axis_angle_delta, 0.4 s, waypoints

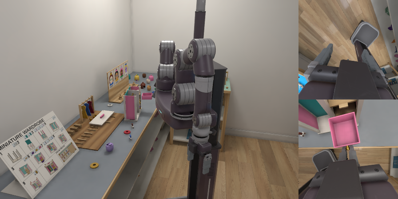R 61 -599 158, 45 -13 -88, -28 -96 0, 11. L 43 374 208, 0 -1 -100, 33 -94 1, 94. Base. Camera 388 1180 867, -15 -91 -38, -99 16 -1

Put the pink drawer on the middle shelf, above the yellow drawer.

right position: 0.0 -0.9 -1.7; rotation: -0.29 -0.94 0.19 2.6; gripper: 0.0
left position: 0.0 0.0 0.0; rotation: -0.69 0.72 0.09 0.1
base: 0.0 0.0 0.0
